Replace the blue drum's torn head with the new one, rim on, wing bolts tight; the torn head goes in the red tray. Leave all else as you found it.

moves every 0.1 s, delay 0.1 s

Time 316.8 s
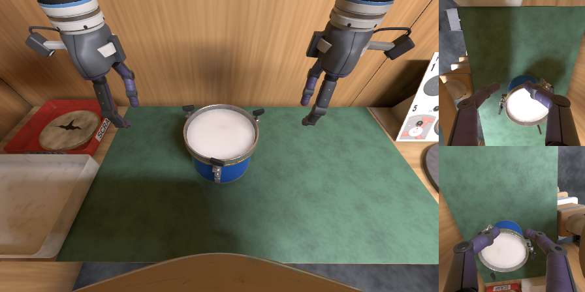C554 R542560317500600500478500403042t500471646i500529646e583483279 L454561315501600500496500600042t500530646i500471646e413483276 E500553

hold
hold
hold
hold
hold
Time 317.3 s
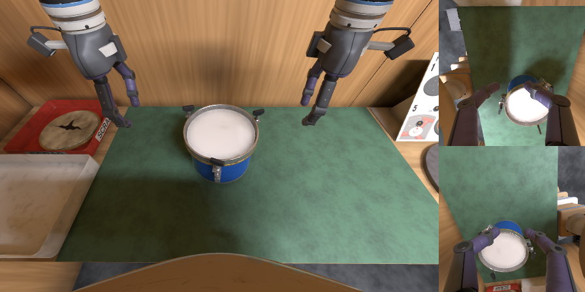C554 R542560317500600500478500403042t500471646i500529646e583483279 L454561315501600500496500600042t500530646i500471646e413483277 E500553

hold
hold
hold
hold
hold
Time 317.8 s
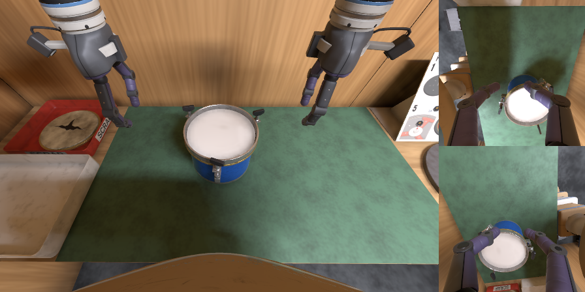C554 R542560317500600500478500403042t500471646i500529646e583483279 L454561315501600500496500600042t500530646i500471646e413483277 E500553

done
